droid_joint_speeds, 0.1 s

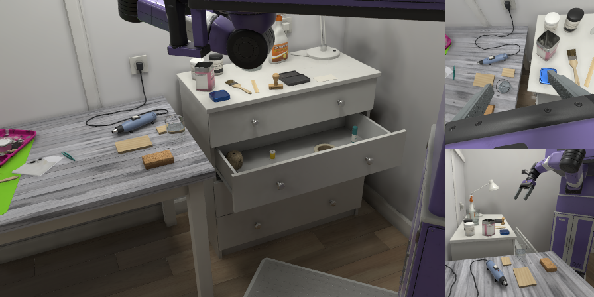R joints -7 105 76 139 -78 -101 75, 611 -312 633, 54 -20 -82, -42 -91 -5, 110. Torso joints 436. Camera -147 1168 1133, 38 -78 -51, -91 -41 -6

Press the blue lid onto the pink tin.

[0.03, -0.35, 0.55, -0.03, 0.72, 0.41, 0.26, 0.04, 0.023]
